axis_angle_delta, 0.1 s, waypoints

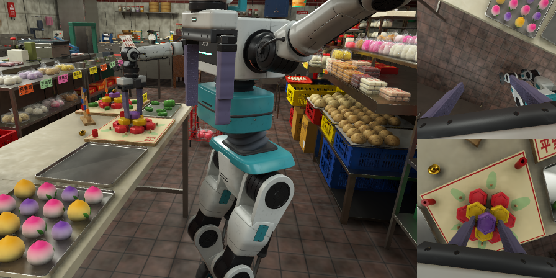R 282 -476 81, 0 0 -100, -88 -48 0, 62. L 325 407 323, 0 0 -100, 0 -100 0, 128. Base. Camera 562 933 467, -40 -85 -34, -91 41 2

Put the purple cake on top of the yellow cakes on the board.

right position: 0.0 0.0 0.0; rotation: 0.48 0.69 0.53 0.4; gripper: 6.4
left position: 0.1 -0.1 0.0
base: 0.0 0.0 0.0
